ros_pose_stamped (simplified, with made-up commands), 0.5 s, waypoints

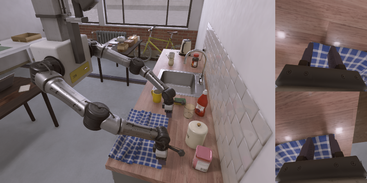R 696 -254 958, 12 0 -99, -1 -100 0, 40. L 687 126 958, 13 0 -99, 2 -100 0, 40. Camera 711 -781 1722, -24 81 -54, 96 28 -1
right_pose: {position: {x: 0.6957, y: -0.2540, z: 0.9578}, orientation: {x: 0.998, y: -0.003, z: 0.062, w: 0.002}}
right_gripper: {position: 0.0403}
left_pose: {position: {x: 0.6867, y: 0.1259, z: 0.9581}, orientation: {x: -0.998, y: -0.008, z: -0.063, w: 0.001}}
left_gripper: {position: 0.0403}

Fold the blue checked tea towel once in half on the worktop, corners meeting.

right_pose: {position: {x: 0.6800, y: -0.2617, z: 0.9256}, orientation: {x: 1.000, y: -0.003, z: 0.000, w: 0.003}}
left_pose: {position: {x: 0.6653, y: 0.1180, z: 0.9251}, orientation: {x: -1.000, y: -0.008, z: -0.002, w: 0.003}}
